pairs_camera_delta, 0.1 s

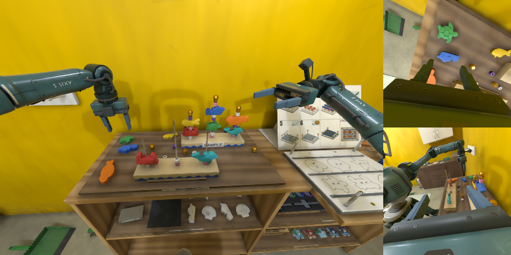R 246 -91 417, -97 23 -8, -19 -51 84, 91. L -300 -1 532, -1 81 58, 97 -13 20, 64. Base. Camera 409, 0 -86 -52

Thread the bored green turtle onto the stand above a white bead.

R: position x=+0 y=+0 z=+0 | L: position x=-18 y=+16 z=+44 rotation rx=-2.5 ry=-0.6 rz=-0.9 | base forward=+0 left=+0 turn_left=+0.0
